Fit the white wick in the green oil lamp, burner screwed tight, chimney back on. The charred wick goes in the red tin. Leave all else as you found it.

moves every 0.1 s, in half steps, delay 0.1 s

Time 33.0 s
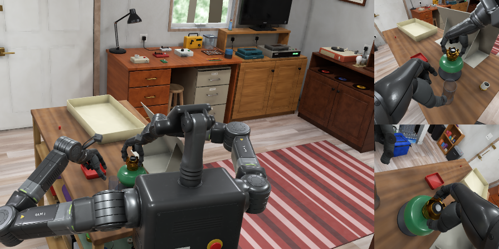C524 R467717628500600500416500554054t515512624i524581626m506582626r490542557l478541552e567667603 L444709590554584508515500401038t515490624i515417626m506456574r490459566l478461560e390705499

R503498499500558500500t500494500i500506500m500506500r500500502l501500501
R501498498500578500500t500495500i500504500m500505500r500498503l501498503
R501498498500590500500t500497500m500503500r500499506l500499502
R501498498500594500500l501498504
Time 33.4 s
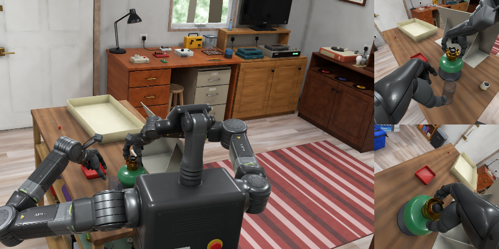C524 R468718628500600500441500581064t515507625i524586626m507587626r490541559l478541553e562664603 L444709590554584508515500401038t515490624i515417626m506456574r490459566l478461560e390705499

R503496499500596500500r500500503l501498503
R503498499501594498500r500500502l501498503
R503496499501594498500t500503500i500498500m500497500r500500503l500500503e408512471
R501498498501594498500t500505500i500496500m500495500l500501503e408532466
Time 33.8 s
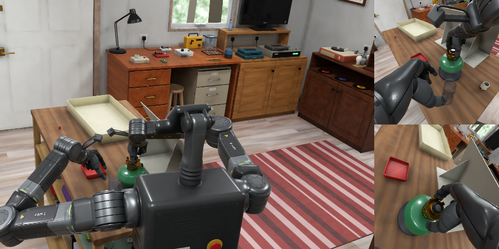C524 R467717628499600500504500600065t515507624i524587626m507587626r490540563l479538557e546662599 L444709590554584508515500401038t515490624i515417626m506456574r490459566l478461560e390705499

R502500496498588499500
R503500497498566499500t500504500i500496500m500495500
R503498497500540500500t500504500i500495500m500495500
R503498497500512500500t500499500i500499500m500499499
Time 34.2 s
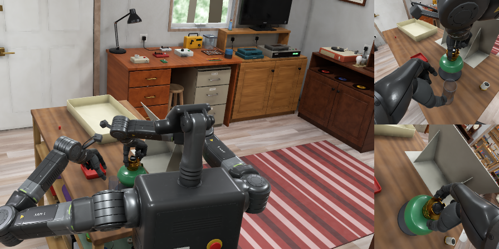C524 R467718628500600499559501581056t515511624i524583626m507583626r490540566l479539560e531667593 L444709590554584508515500401038t515490624i515417626m506456574r490459566l478461560e390705499

R503498497500486500500t501510499i499496499m500494498r500500499l500500499
R503498497500450500500t502523496i499490499m499488497r500500497l500500497
R503496499500420500500t503535491i498483497m499482495l501500497
R504496500500404500500t502532493r500500497e590494539
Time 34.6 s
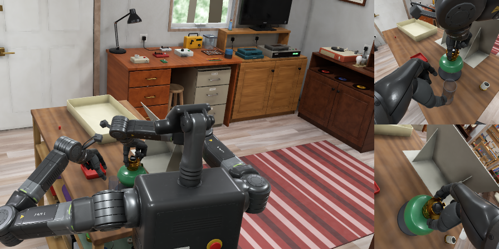C524 R467718628500600500552501585051t515514624i523581625m506581625r490540565l479539559e533666594 L444709590554584508515500401038t515490624i515417626m506456574r490459566l478461560e390705499

R504496500500402500500t501530493i499483498m500482496r500500497l501501498
R503496499500402500500t500525495i500487498m500486497l501500498
R503496497501404503500t499520496i500490499m500489498r500500497l500500498
R503496497501404503500t499515498i499493500m500491499r500500497l500500498
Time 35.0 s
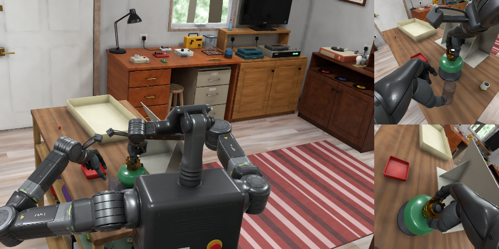C524 R467718628501600500486501599050t516514624i524579625m506580625r490540561l479540556e550665601 L444709590554584508515500401038t515490624i515417626m506456574r490459566l478461560e390706499

R503496499499404502500t499511499i499495500m500493499l500500498
R503496499500418500500t499508499i499496500m500494499r500501497l500501498
R504496500499436502500t499505499i500497499m500496499r500501499e536508503
R503498499499458502500t500502500i500499500m500499500r500500501l500500501
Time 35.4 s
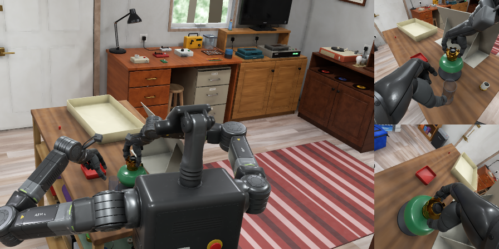C524 R467717628501600500429500571051t515514624i524580626m506581626r490540558l479540553e564668603 L444709590554584508515500401038t515490624i515417626m506456574r490459566l478461560e390706499

R504498500499474502500t501500500i500501500m500501500
R503498499499492502500t500499500i500501500m500501500
R503498499500510500500t500499500i500502500m500502500
R503498499500534500500t500498500i500502500m500502500
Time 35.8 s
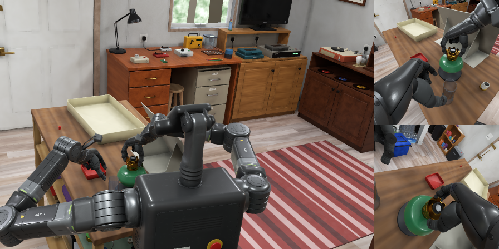C524 R467717628500600500416500555054t515512624i524582626m506582626r491540559l479540554e567669604 L444709590554584508515500401038t515490624i515417626m506456574r490459566l478461560e390705499

R503498499500558500500t500494500i500506500m500506500r500500501l500500501
R501498498500578500500r500500502l500499502
R501496498500590500500t500496500i500503500m500503500l501498503
R500496500500592500500r500500502
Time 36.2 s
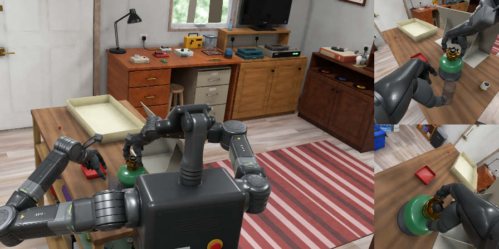C524 R468718628500600499441500581064t515508624i524587626m506587626r491540560l479540555e562665603 L444709590554584508515500401038t515490624i515417626m506456574r490459566l478461560e390705499

R502498501501594498500r500500502l500500502
R503498499501594498500
R503496499501594498500t500504500i500498500m500497500r499500504l500501503
R503498497500594500500t500505500i500496500m500495500
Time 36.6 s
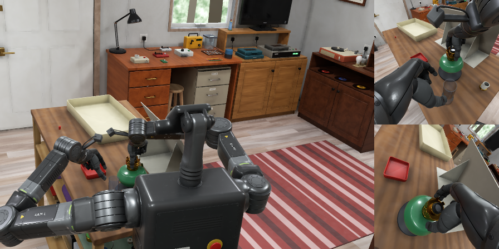C524 R467717628500600500503500600066t515506624i524587626m506588626r491540563l479538557e547663599 L444709590554584508515500401038t515490624i515417626m506456574r490459566l478461560e390705499

R502498496500590500500t500505500
R502498496501566498500t500504500i500496500m500495500
R503498497499540497500t500504500i500496500m500495499
R505500498498512499500t500504500i500495500m500499499
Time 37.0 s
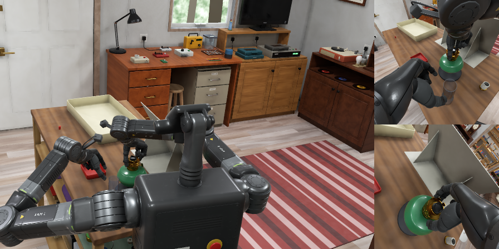C524 R467717628500600500559500581056t515511624i524583626m506583626r490540566l479539560e530665592 L444709590554584508515500401038t515490624i515417626m506456574r490459566l478461560e390705499

R503498497500486500500t500504500i500498500m500497499r500500499l500500499
R503498499500450500500t501517498i499492499m500491498r500500497l500500498
R503498499500420500500t502530493i498486498m500484496l501500497
R503498499499404502500t502534491i498483497m500483495r500500497
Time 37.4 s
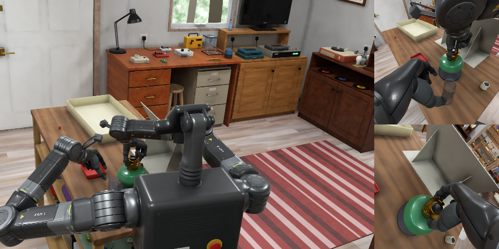C524 R467717628500600500552500585052t515514624i524581626m506581625r490540565l479539559e532664593 L444709590554584508515500401038t515490624i515417626m506456574r490459566l478461560e390706499

R503496499499402502500t502533492i499483497m500482496r500500497l501501497
R503496499499402502500t501528494i499485498m500484497
R503498499502402501500t501522496i499488499m501487498r500500497l500500498
R503498499501404503500t500517497i499491499m501491498r500501497l500500498
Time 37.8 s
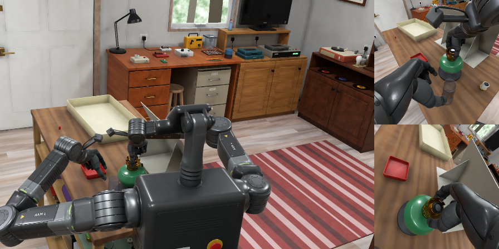C524 R467717628500600499486501599049t516515625i524580625m505580625r490540561l479540556e550662600 L444709590554584508515500401038t515490624i515417626m506456574r490459566l478461560e390706499

R503498499499406502500t500512498i499494499m501493499l500500498
R503498499499420502500t500509499i499495500m500494499r500501497l500501498
R503496499502436501500t500506500i499497500m500496500r500500499
R503496499502458501500t500502500i500499500m500499500r500500501l500500501
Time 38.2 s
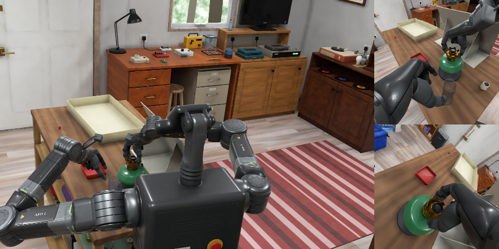C524 R467717628500600500429500571051t515514624i524580625m506580625r490541558l479540553e564665603 L444709590554584508515500401038t515490624i515417626m506456574r490459566l478461560e390705499

R503498499500474500500t500501500i500501500m500501500
R503498499499488502500t500500499r500500501
Rt500499500i500502500m500502500
Rt500498500i500503500m500503500
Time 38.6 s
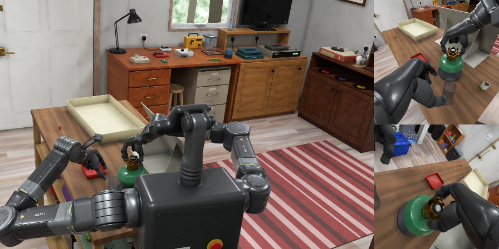C524 R467717628500600500416500554054t515512624i524581626m506582626r490541559l478540554e566667603 L444709590554584508515500401038t515490624i515417626m506456574r490459566l478461560e390705499

R503498499500500500500t500493500i500506500m500506500r500500501l501500501
Rt500494500r500500503l501499503
Rt500496500i500503500m500502500r500500504l501499504
Rl500499504
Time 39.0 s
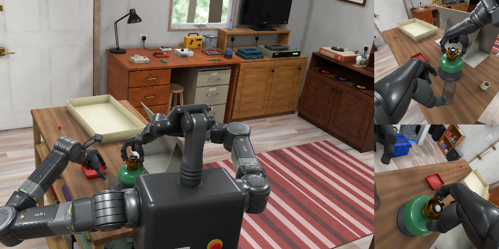C524 R467717628499600500415500553064t515507624i524586626m506587626r490541560l479540555e567668604 L444709590554584508515500401038t515490624i515417626m506456574r490459566l478461560e390705499

R503498499500502500500t500501500r500500502l500500502
R503498499500508500500r500500502l500500501
R503498497500526500500r500500502l500500501
R503498497500548500500
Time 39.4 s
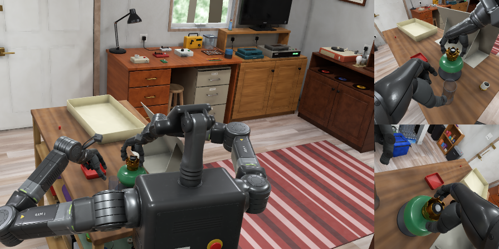C524 R467717628500600500417500555065t515506624i524587626m506587626r490541564l479539559e566667603 L444709590554584508515500401038t515490624i515417626m506456574r490459566l478461560e390705499

R502496496500570500500r500500501
R501496498500586500500
R501498498501592498500
R500498500501596498500
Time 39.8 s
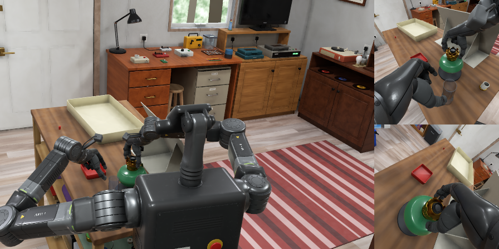C524 R467717628499600499449500586065t515506624i524587626m506587626r490541566l478539560e560664602 L444709590554584508515500401038t515490624i515417626m506456574r490459566l478461560e390705499

R502498501500596500500
R503498499500594500500t500501500m500499500
R503496497501594498500t500505500i500496500m500495500
R503498497499594497500t500506500i500495500m500494500
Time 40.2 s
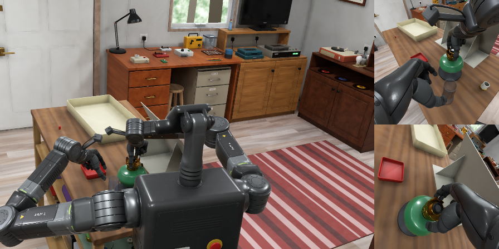C524 R467717628499600500513500599065t515507624i524587626m506587626r490541566l478539560e544662598 L444709590554584508515500401038t515490624i515417626m506456574r490459566l478461560e390705499

R502498496498576499500i500490500
R502498496500550500500t500504500i500495500m500495500
R503498497t500504500i500499500m500499500
R503498497500498500500t500499500i499501500
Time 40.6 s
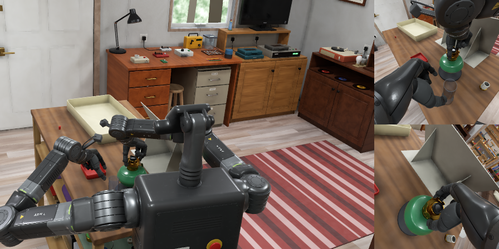C524 R467717628500600500562500579054t515512624i525581626m506582626r490541566l478539560e529664592 L444709590554584508515500401038t515490624i515417626m506456574r490459566l478461560e390705499

R503498497500464500500t500509499i499494499m500495498l501500499
R503498497500430500500t501522496i498486498m500488497r500500497l501501498e562492533
R503498499500408500500t502535491i498480496m500482495l501500497
R503496499500398500500t502535491i498481497
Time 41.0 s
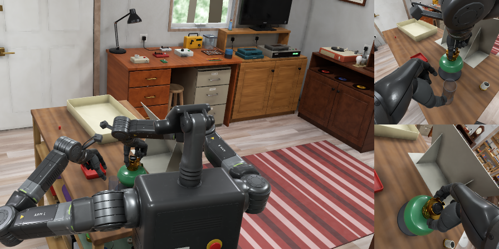C524 R467717628500600500544500590051t515514624i524580625m506581625r490541565l479539559e535663595 L444709590554584508515500401038t515490624i515417626m506456574r490459566l478461560e390706499

R503496499500396500500t503536490i498480496m500481495r500500497l500500498
R503496497499396502500t503535491i498481497l501500498
R503496499499396502500t503533492i498482497m500483496r500500497l501501498
R503498499499396502500t502529494i498484498m501485497r500500497l501501498
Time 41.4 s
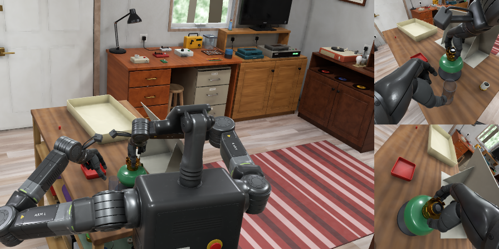C524 R467717628500600500473500596049t515515624i524579625m505580625r490541561l479539556e554662601 L444709590554584508515500401038t515490624i515417626m506456574r490459566l478461560e390706499

R504498500501410503500t502525495i498486498m501487497l500500498
R504496500501428503500t501521497i499488499m501489498r500501497l500500498
R503496499499454502500t501518497i499490499m500491498l500500498
R503494499t501516498i499491499
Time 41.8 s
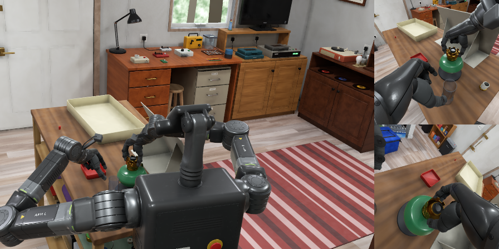C524 R467717628500600500421500561050t515514624i524579625m506580625r491541558l479540553e566667603 L444709590554584508515500401038t515490624i515417626m506456574r490459566l478461560e390706499

R503492499500496500500m500492499r499501499l500501499
R503490499t501520497i498490499m500491498
R503492499t502525495i498488498m500488497r499501499
Rt502527495i498487498r500501499l500501499
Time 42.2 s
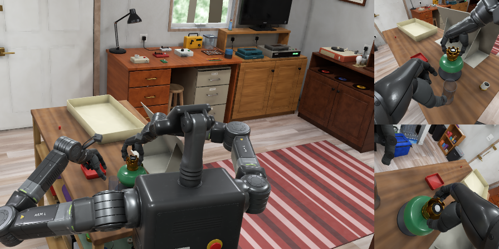C524 R467716628500600500415500553050t515513624i524579626m506580625r490542557l479541552e567667603 L444709590554584508515500401038t515490624i515417626m506456574r490459566l478461560e390706499

Ri498486498m500487497
Rt502527494
hold
R503492499
R503480499t502525495m501488497
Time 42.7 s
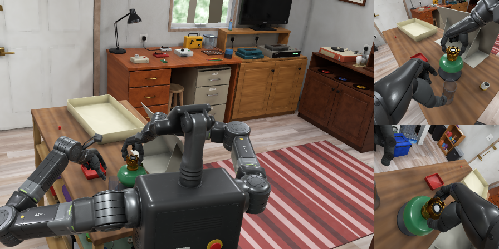C524 R467716628500600500416500553050t515514624i524579626m505580625r490543556l478542551e567667603 L444709590554584508515500401038t515490624i515417626m506456574r490459566l478461560e390706499

R503466499
R503456497
R503450497499502502500t502523496i499488498m500489498 L505494503500498500500t500497500i500503500
R506442501498506504500 L509486513500492500500t500496500i500505500
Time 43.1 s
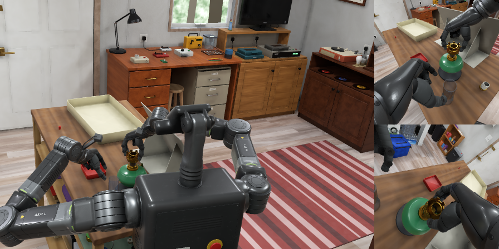C524 R467709628500600500416500554050t515514624i524579626m506580625r490543556l478542551e567664603 L444709590554584508515500401038t515490624i515417626m506456574r490459566l478461560e390706499

R513434506497514507500t501522496 L518478528501484498500t500496500
R525436512491530515500 L528470548501474498500t500496500i500505500
R534438516487542523500t501521496 L538470566501466498500t500496500
R538440518486548526500 L544478580502462496500t500496500
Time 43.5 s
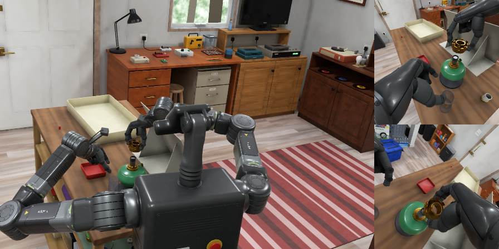C524 R470697630492600496425496566050t515514624i524579626m506580626r490543556l478542551e569659602 L448705597553583515528500404031t515485624i515423626m506456574r490459566l478461560e392706507

R537442515486548526500 L546490585503460497500i500505499l501500499
R535442514486550525500t502524496 L544496582503460497500t500501500i500501500l501500500
R535440514486550525500 L539496573503464497500t500499500
R536442512486548526500 L528498553501474498500
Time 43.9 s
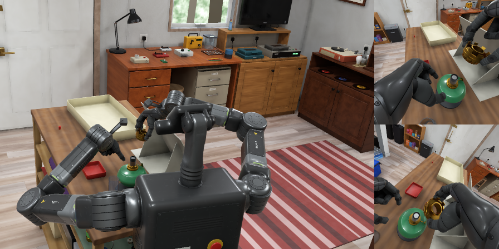C524 R476685633471596493453492588050t515514624i524579625m506580626r490543556l478542551e578656601 L456703615549582531553500415027t515483625i515426625m506456574r490459566l479461560e402708527

R534444511486548526500 L520498533500482500500t500499500
R534444513486550525500 L510498516
R530446512487546523500
R525456507489536519500
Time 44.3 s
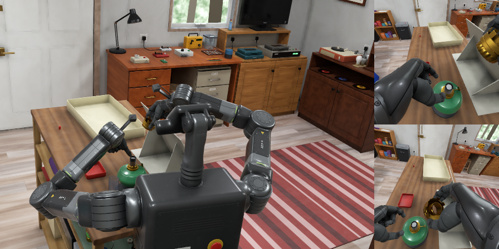C524 R483674637452588498488496599050t515514624i524579625m506580626r490543556l478542551e585652600 L460703622546582536562500422026t515482625i515425626m506456574r490459566l479461560e408708536

R516470503492524512500
R508484502497512505500
R502494501499504502500
hold
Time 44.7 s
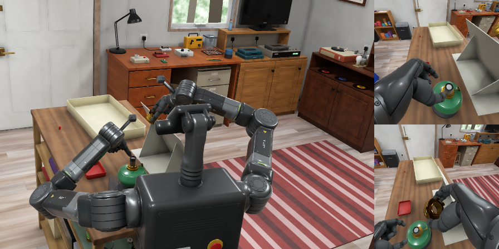C524 R485669638446584502503500600050t515514624i524579625m506580626r490543556l478542551e586650599 L460703622546582536562500421026t515482625i515425626m506456574r490459566l479461560e408708536

hold
hold
R502496496
hold
R500496496 L500498496
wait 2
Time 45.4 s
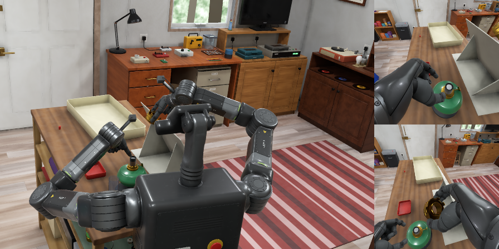C524 R485669638446584501503500600050t515514624i524579625m506580626r490543556l478542551e586650599 L460703622546582536562500421026t515482625i515425626m506456574r490459566l479461560e408708536

R502496496
hold
hold
L507506503
L515518511
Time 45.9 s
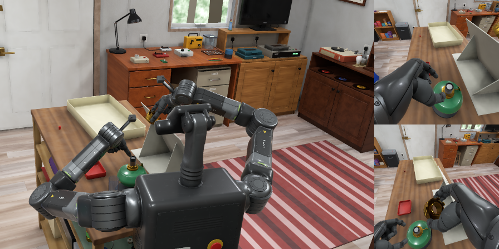C524 R485668637446584501503500600050t515514624i524579625m506580626r490543556l478542551e586650599 L459703622546582536562500421026t515482625i515425626m506456574r490459566l479461560e408708536

L521530516
L525538518
L524536515
L518530513t500499500i500502500
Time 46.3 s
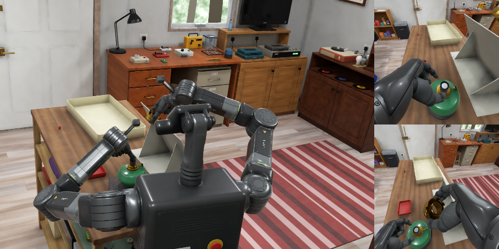C524 R485669638446584501503500600050t515514624i524579625m506580626r490543556l478542551e586650599 L464710625546582535562500421026t515482625i515425626m506456574r490459566l479461560e411711537

Rt503525495i498487498 L514522509t500493500i500507500
L513518506t500488500i500511500
L507508503t500495499i500505499r500500499l500500499
Lt500499500i500502500r499500500l500500499
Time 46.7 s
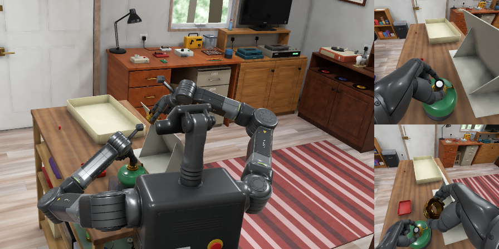C524 R485669637446584501503500600050t516514624i524579625m505579626r490543556l478542551e586650599 L467715628546582536562500421015t515474625i515433626m506456574r490459566l479461560e414713538

L501498498t500500499i500502500
Lt500493499i500508499m500500499r500500499
Lt501487497i502514496m500500497r500500497l500500498
Lt501484496i502516495l501500497
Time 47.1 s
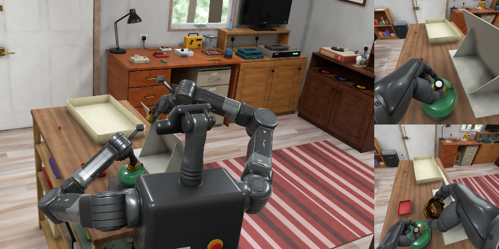C524 R485668638446584501503500600050t516514624i524579625m505579626r490543556l478542551e586650599 L467715628546582536562500421012t515473624i515435626m506456574r490460565l479461559e414714538

Rt501524495i498487498 Lm500500497r500500497
L501494498m500500497r500500497l501499497
L501482498m500500497
L501466498m500500497r500500497l500500498
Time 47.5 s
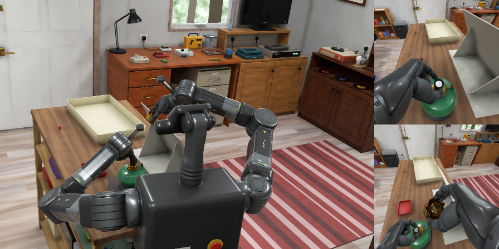C524 R485669638446584501503500600050t516514624i524579625m505580626r490543556l478542551e586650599 L467715628546582536562500421011t515472624i515436625m507456570r490460561l479460555e414714538

L499452497m500500497r500499497l500500498e497472516
L498442499e496466518
L487438505m500500497r500499497l500499498e496462518
L470446517
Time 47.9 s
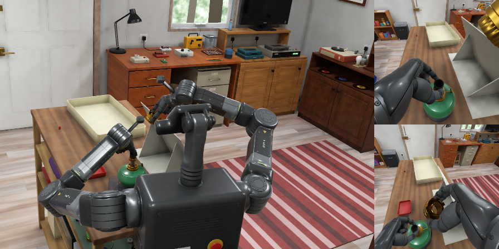C524 R485668638446584501503500600050t515514624i524579625m505580626r490543556l478542551e586650599 L466705628546581536562500421011t515472624i515436625m507456567r490459558l479460553e414709541

L444476536t502485496m500500497r500499498
L422508550m500499498l500499499
L411536554
L412550552r499499499
